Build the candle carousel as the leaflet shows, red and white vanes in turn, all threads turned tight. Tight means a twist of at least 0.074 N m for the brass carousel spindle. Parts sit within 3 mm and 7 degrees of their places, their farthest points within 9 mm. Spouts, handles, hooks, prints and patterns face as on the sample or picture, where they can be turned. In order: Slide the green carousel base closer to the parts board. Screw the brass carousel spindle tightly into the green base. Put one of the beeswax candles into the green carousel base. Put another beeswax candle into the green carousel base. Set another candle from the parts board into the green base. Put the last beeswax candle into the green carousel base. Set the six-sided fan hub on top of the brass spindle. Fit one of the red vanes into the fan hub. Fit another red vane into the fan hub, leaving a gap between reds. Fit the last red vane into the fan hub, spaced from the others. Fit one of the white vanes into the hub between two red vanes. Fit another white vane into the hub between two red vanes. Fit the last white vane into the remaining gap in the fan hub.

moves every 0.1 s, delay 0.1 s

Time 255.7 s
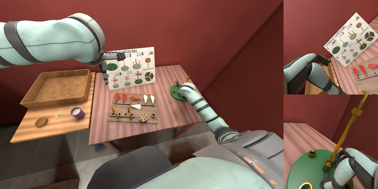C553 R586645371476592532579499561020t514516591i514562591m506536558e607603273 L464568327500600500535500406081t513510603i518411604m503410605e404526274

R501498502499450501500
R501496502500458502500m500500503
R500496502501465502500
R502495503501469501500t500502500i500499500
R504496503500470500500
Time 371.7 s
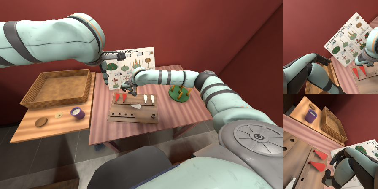C553 R477626346504600506407502538008t515525591i515554592m505537562e569572324 L464568327500600500535500406081t513510603i518411604m503410605e405525274

R460523490502482501500
R466522492502482501500
R476520494501484500500
R486517496501486500500
R494511498501490501500
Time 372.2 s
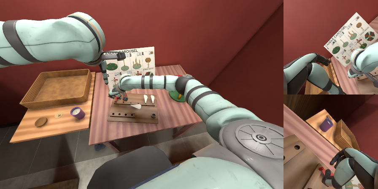C553 R460638343502600509400502507008t515525591i515554592m505537562e553578323 L465568327500600500535500406081t513510603i518411604m503410605e405525274

R498504499
hold
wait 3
R501499498
R502499498
hold
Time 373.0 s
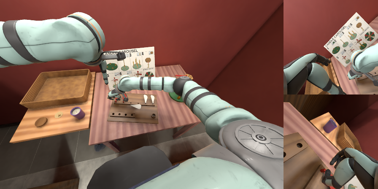C553 R460640343501600509400501503008t515525591i515554592m505537562e552579323 L465568327500600500535500406081t513510603i518411604m503410605e405525273

hold
hold
R500504500500500499500
R500509500
R500510500
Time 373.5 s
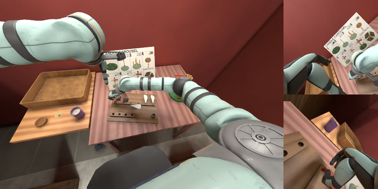C553 R460642343502600509400502503008t515525591i515554592m505537562e551580322 L465568327500600500535500406081t513510603i518411604m503410605e405525274

R500509500
R501507500
R501505499
hold
hold
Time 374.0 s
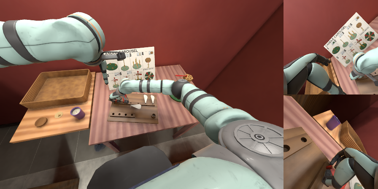C553 R460646343502600509400502503008t515525591i515554592m505537562e551582321 L465568327500600500535500406081t513510603i518411604m503410605e405525274

Rt500501500i501497500
Rt500503500i501495500
Rt500503500i501495500
Rt500503500i500495500
Ri500495500
R500499499t500502500i500495500
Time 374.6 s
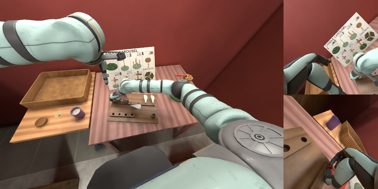C553 R460646343502600509400501503002t515528591i516548592m505537562e551582321 L465568327500600500535500406081t513510603i518411604m503410605e405525274

Rt500503499i501495499
Rt500504500i500499500
Rt500501499i500498498
Rt500503498i500495497m500500498
Rt500505497i501493496m500500497
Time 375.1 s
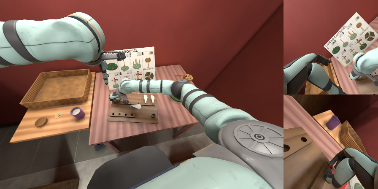C553 R460646343502600509400501503000t515530591i516545592m505537562e550583321 L465568327500600500535500406081t513510603i518411604m503410605e405525274

hold
Rt500506497m500500497
hold
Rt501506497m500500497
R501497499
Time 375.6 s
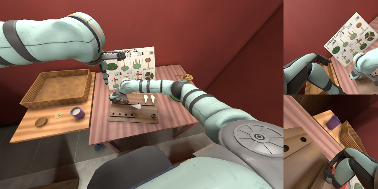C553 R460647343502600509400501503000t515530590i516545592m505537558e550583321 L465568327500600500535500406081t513510603i518411604m503410605e405525273

R501490499
R501482499m500500498
R505474499500505500500
R510467500500511500500
R515466502501515500500m500500498
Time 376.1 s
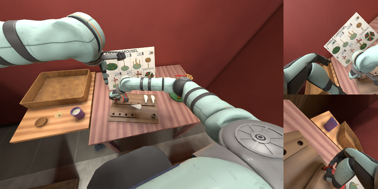C553 R462638343502600509400501509000t515530590i516545592m505537555e555577324 L465568327500600500535500406081t513510603i518411604m503410605e405525273

R520468502501517500500
R523471503500518501500
R525473503500518501500
R527475503500518500500
R529477504500518500500
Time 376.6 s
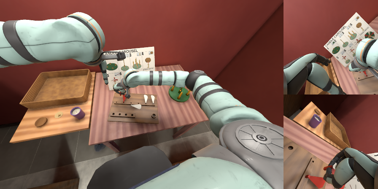C553 R474622346504599509408500540000t515530590i516545592m505537553e568570325 L465568327500600500535500406081t513510603i518411604m503410605e405525273

R530479504500519500500
R530480504500519499500
R531481503500518499500
R531481504501518500500
R531482504501518500500
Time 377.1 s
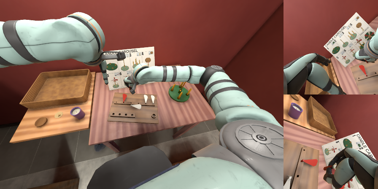C553 R490612348507599508428499569000t515530590i516545592m505537553e580563324 L464568327500600500535500406081t513510603i518411604m503410605e405525274

R532484504500518499500
R533485504500519499500
R533485505501519499500
R533485505501518499500
R533486504500518499500
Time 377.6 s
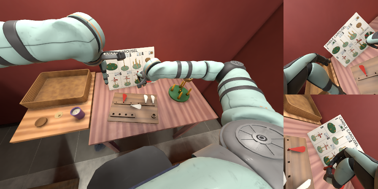C553 R509604351509599507456498590000t515530590i516545592m505537553e591555320 L464568327500600500535500406081t513510603i518411604m503410605e404525274

R533487504500518499500
R533487505501518499500
R534487505501519499500
R534488505500519499500
R534490505500518499500
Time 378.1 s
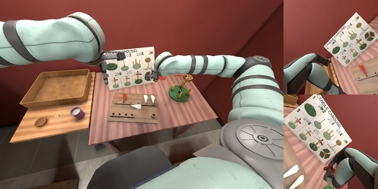C553 R527597355512599504490497599000t515530590i516545592m505537553e599547315 L464568327500600500535500406081t513510603i518411604m503410605e404525274

R534490505501518499500
R534491504501518499500
R535491504500518499500
R535492505500519499500
R534493505501519499500
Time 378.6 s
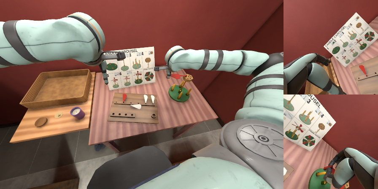C553 R547593358513599500524497597000t515530590i516545592m505537553e606540309 L464568327500600500535500406081t513510603i518411604m503410605e404525274

R534494505501518499500
R535495505500518499500
R536496505500518499500
R536498505500518499500
R535500504500518498500
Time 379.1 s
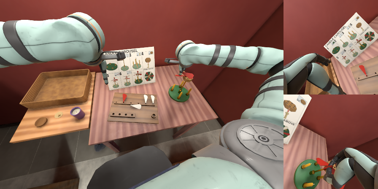C553 R566591361513599496556496583000t515530590i516545592m505537553e611536303 L464568327500600500535500406081t513510603i518411604m503410605e404525274

R534503504500518498500
R533509505501518499500
R529514504501518499500
R519515502500516499500
R509514500500513499500
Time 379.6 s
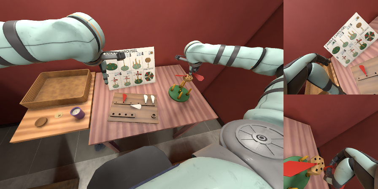C553 R584597364512599491581495559000t515530590i516545592m505537553e611538303 L464568327500600500535500406081t513510603i518411604m503410605e404525274

R503508499500507499500
hold
hold
R499498499501500500500
R499498499
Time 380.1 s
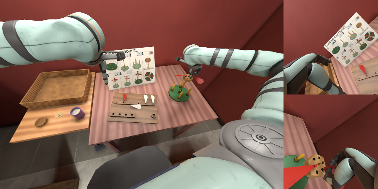C553 R586600364512599490586495552000t515530590i516545592m505537553e611539304 L464568327500600500535500406081t513510603i518411604m503410605e404525273

hold
hold
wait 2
R498497498
hold
hold
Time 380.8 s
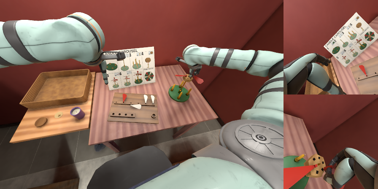C553 R585600364512599490586495551000t515530590i516545592m505537553e611539304 L464568327500600500535500406081t513510603i518411604m503410605e404525274

hold
R500500499498502498500
R501502500497504496500
R500502500498503496500
R499501499
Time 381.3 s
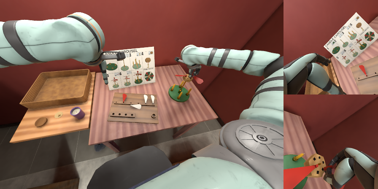C553 R585601365516598487587493548000t515530590i516545592m505537553e609540306 L464568327500600500535500406081t513510603i518411604m503410605e404525273

R500501498
R500502498
R500502499
R499503499
R499502499
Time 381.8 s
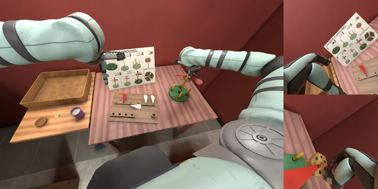C553 R586603365516598487587492548000t515530590i516545592m505537553e608541307 L464568327500600500535500406081t513510603i518411604m503410605e404525274

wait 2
Rt501504499i501495497
Rt500501499i500498499
Rt500499500i500501500
Rt500499500
Rt500498500i500502500
Rt500497500i499503500
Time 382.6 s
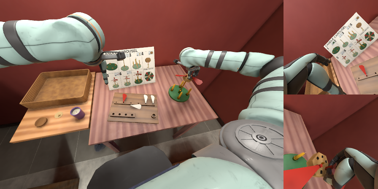C553 R586604365516598487587492548000t514529590i516546592m505537553e608542307 L464568327500600500535500406081t513510603i518411604m503410605e404525274

Rt500496500i499504500
Rt500498500i499505500m500500502
Rt500500501m500500505
Rm500499506
R499496499501500501500t500501500m500500506
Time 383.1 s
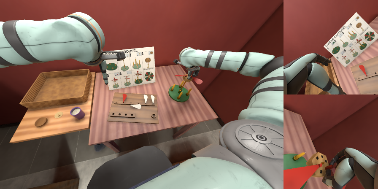C553 R586604365516598487587492548005t514526590i515552592m505537556e608542307 L464568327500600500535500406081t513510603i518411604m503410605e404525273

R500489499504500505500m500500502
R500482499507499508500m500500502
R500486498508499510500m500500502
R500494498508500510500
R500497499505500506500
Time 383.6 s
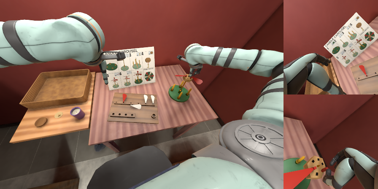C553 R585599365504600497587498549005t514527590i515552592m505536561e613537300 L464568327500600500535500406081t513510603i518411604m503410605e404525274

R499498499502500502500
hold
Rt500502500i500497499
Rt500504500i501494499
Rt500504500i501495500
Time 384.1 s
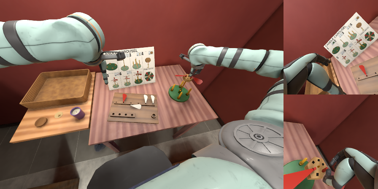C553 R585599365500600500587500549002t514528590i515550592m505536562e614537299 L464568327500600500535500406081t513510603i518411604m503410605e404525273

Rt500503500i500495500
Rt500503500i500495500
hold
Rt500503500
Rt500504500
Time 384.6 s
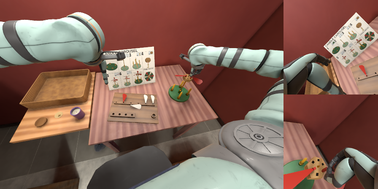C553 R585599365500600500587500549000t514532590i516544592m505536562e614537300 L464568327500600500535500406081t513510603i518411604m503410605e404525274

Rt500504500i500498500
R500502499t500500499i500499499
R500506499t501501499i501496498m500500499
R499509499t501502499m500500498
R498510500t501503499i501495498m500500497
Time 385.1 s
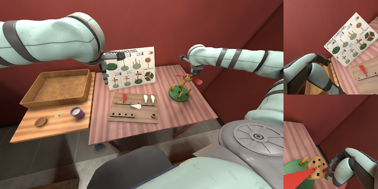C553 R585601365500600500587500549000t514534590i516543592m505536561e614538300 L464568327500600500535500406081t513510603i518411604m503410605e404525274

R498512500t501504499i501494497m500500497
R499512500t501505498i501494496m500500497
R498512499i501493496m500500497
R498512498
Rm500500497
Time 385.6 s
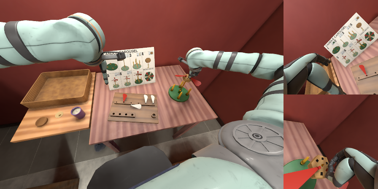C553 R585604367500600501587499548000t514536586i516545592m505536557e613539303 L464568328500600500535500406081t513510603i518411604m503410605e405526275

hold
Rt501500504m500500498
R499507498m500501498
R499506498
R499499498t500495505i500496496m500500501
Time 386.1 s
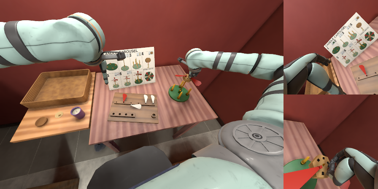C553 R585604366500600501587500548000t515541583i516545593m505537553e613539302 L464568328500600500535500406081t513510603i518411604m503410605e405526274

R499491498t500488507i500503498m500499506
R498480499t500485507i499509499m500499507
R494471497500499500500t500486507i499509499m500500503
R485474494500495500500m500500502
R476481493500489499500m500500503
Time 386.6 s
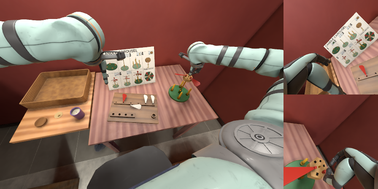C553 R580594364500600500585500553006t515526591i515554592m505536559e613536300 L464568327500600500535500406081t513510603i518411604m503410605e404525274

R471490494500485499500
R470496494499483500500t500499500
R470500493499482500500
R469502492500481500500e495501506
R469503492500481500500
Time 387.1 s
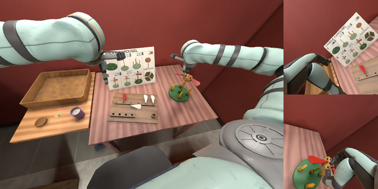C553 R564594361501600499562500578008t515525591i515554592m505536562e611536302 L464568327500600500535500406081t513510603i518411604m503410605e404525273

R469503492499482500500
R470505492499482500500
R470506493500481500500
R471507493500481500500
R471508493500482499500
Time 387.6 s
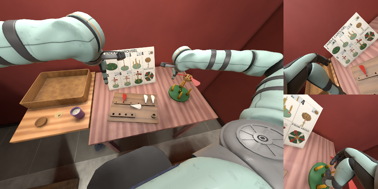C553 R549597358503600499534500594008t515525591i515554592m505536562e608540307 L464568327500600500535500406081t513510603i518411604m503410605e404525274

R470508493500482500500
R470508492500482500500
R471508492500482500500
R471509493500481500500
R471509493500481500500
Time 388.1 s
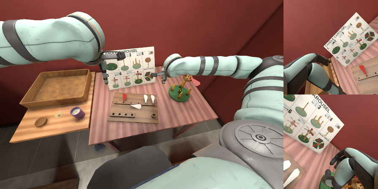C553 R533603355504600500500500600008t515525591i515554592m505536562e603547312 L464568327500600500535500406081t513510603i518411604m503410605e404525274

R472509493500482499500
R472510493500482499500
R472511492500481500500
R472511492501481500500
R472510493501482500500
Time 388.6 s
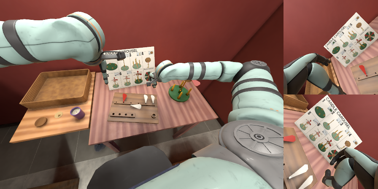C553 R518609351505600502465500594008t515525591i515554592m505536562e597554316 L464568327500600500535500406081t513510603i518411604m503410605e404525274

R472510493500482500500
R472511493500482500500
R472512493501481500500
R472513493501481500500
R473513493500482500500
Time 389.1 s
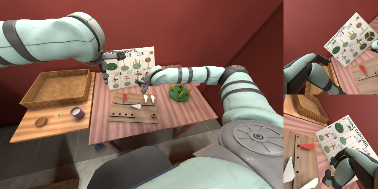C553 R503617348505600505435500576008t515525591i515554592m505536562e589562320 L464568327500600500535500406081t513510603i518411604m503410605e404525274

R474512493500482500500
R474512493501482500500
R474514493501481500500
R474515493501481500500
R474514494501482500500e479506505
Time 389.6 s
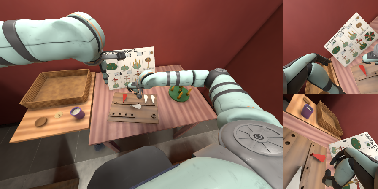C553 R488625345504600507413500549008t515525591i515554592m505536562e580568323 L465568327500600500535500406081t513510603i518411604m503410605e405525274

R475515494501482500500
R475516494501481500500
R477518494500481501500
R479518495500482501500
R485517496501484500500
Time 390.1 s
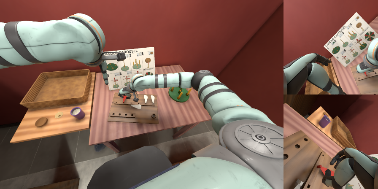C553 R475636343501600508401500516008t515525591i515554592m505536562e568572325 L464568327500600500535500406081t513510603i518411604m503410605e405526274

R491514497501487500500
R496508498501493500500
hold
hold
hold
hold
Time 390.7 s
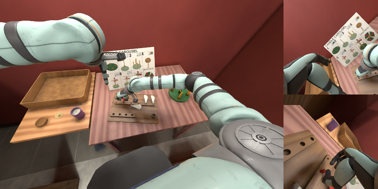C553 R473640342500600510400500504008t515525591i515554592m505536562e564574325 L464568327500600500535500406081t513510603i518411604m503410605e405526274

hold
R501499499
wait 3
R501504499
R502510500
R501511500
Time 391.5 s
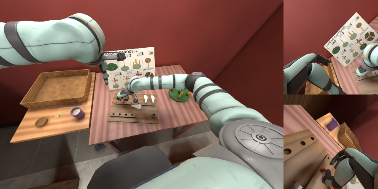C553 R473642343500600510400500504008t515525591i515554592m505536562e564575324 L464568327500600500535500406081t513510603i518411604m503410605e405526274

R500510500
R500508499
R500505499
hold
hold
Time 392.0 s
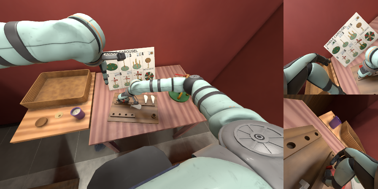C553 R474647343500600509400500504008t515525591i515554592m505536562e563578323 L464568327500600500535500406081t513510603i518411604m503410605e405526274

Rt500503500i500497500
Rt500505500i501495500
hold
Ri501495500
Ri500495500
Rt500502500i500495500
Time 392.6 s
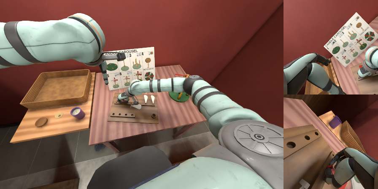C553 R474647343500600510400500504000t515529591i516548592m505536562e563578323 L464568327500600500535500406081t513510603i518411604m503410605e405526274

Rt500503500i500495500
Rt500500499i500499499
Rt501502498i501497498m500500499
Rt501505496i501495496m500500497
hold
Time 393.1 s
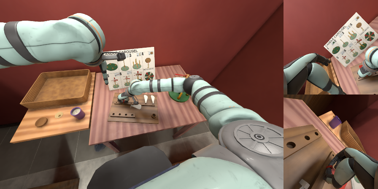C553 R474647343500600510400500504000t515530590i516545592m505536561e563578323 L464568327500600500535500406081t513510603i518411604m503410605e405526274

Rt500506497i501494497m500500497
Rt500506498m500500497
hold
Rm500500497
R501497499
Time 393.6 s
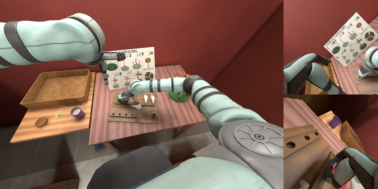C553 R474647343500600510400500504000t515531590i516545592m506536557e563578323 L464568327500600500535500406081t513510603i518411604m503410605e405526274

R501491499
R502483499m500500498
R507474501500503500500
R514467502500505500500
R524462505500506501500m500501499
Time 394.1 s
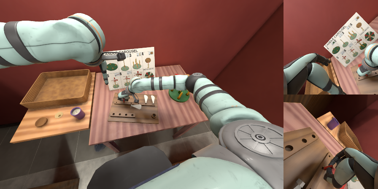C553 R476639344500600510400500507000t515531590i516545592m506536554e569572325 L464568327500600500535500406081t513510603i518411604m503410605e405526274

R533461508500507501500
R538462509501507500500
R541464510501506500500
R543466511500506500500
R544468511500507500500
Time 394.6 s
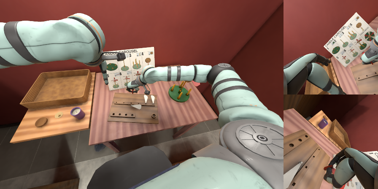C553 R495619349500599511402498519000t515531590i516545592m506537553e589557321 L464568327500600500535500406081t513510603i518411604m503410605e404526274

R545470511500507500500
R546471511500506500500
R546472511500506500500
R546474512500507500500
R547476512501507500500
